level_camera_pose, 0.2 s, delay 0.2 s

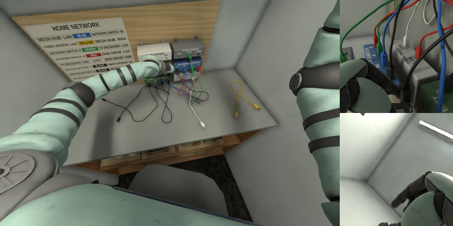R 134 -233 335, -57 -37 73, -25 -77 -58, 16, tips 13 20 104, 12 60 105, 6 36 63. L -23 430 576, -16 69 70, -97 1 -23, 3, tips 14 -29 105, 13 -51 106, 6 -38 53. Base. Head 12 51. Camera 579, -2 84 55, 100 2 0
R533442334443463573475423442016t500500500i500500500m500500500 L494607394484569570403501477003t500500500i500500500m500500500 B500500500 E500500

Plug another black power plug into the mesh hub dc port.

R533442334443464574475423442016t501500500 L494607394484569570403501477015t499510500i499491500m500501504
